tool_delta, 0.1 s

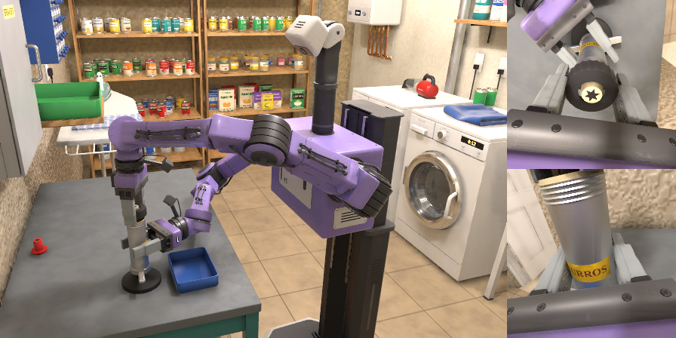R -303 605 943, -73 1 -69, -69 0 73, 50. L -290 516 956, 0 100 0, -10 0 -100, 56. Base. Camera 720, 1 38 93, 100 -1 0

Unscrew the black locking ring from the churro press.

R500500500500501500514 L501501481500500501490 B500500500
